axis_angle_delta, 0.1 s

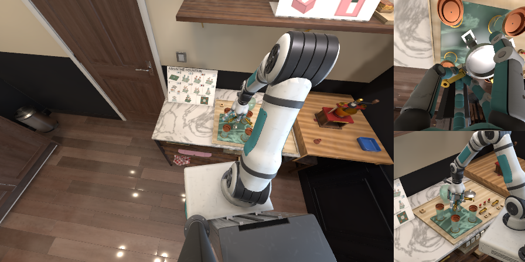R 498 -148 1072, -1 3 -100, -89 -46 0, 12, tips 0 -16 147, 89 -29 145, 7 11 146, -8 11 146, -89 -29 145. Base. Camera 9 178 1792, 50 -6 -86, -13 -99 0

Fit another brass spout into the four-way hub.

position: 0.0 0.0 0.0; gripper: 1.3; thumb: 0.0 0.0 -0.1; index: 0.0 0.0 0.0; middle: 0.1 0.0 0.0; ring: -0.1 0.0 -0.1; little: 0.0 0.0 0.0
base: 0.0 0.0 0.0
